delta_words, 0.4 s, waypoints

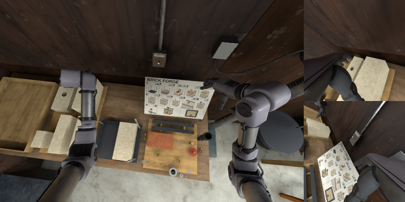R 269 542 235, 0 100 0, -50 0 86, 96, tips 15 -12 123, 26 105 124, 5 106 125, -16 106 122, -40 102 103. L -408 665 347, -1 100 -6, 80 -3 -59, 96, tips 15 30 112, 28 -123 112, 5 -124 114, -18 -124 110, -43 -118 90. Base. Head 0 68. Camera 934, 0 93 37, 100 0 0

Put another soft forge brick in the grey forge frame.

R right 0t500500500i500500500m500500500r500500500l500500500 L left 29 down 55 away 8 ccw 28t500500500i500500500m500501501r500500500l500501500
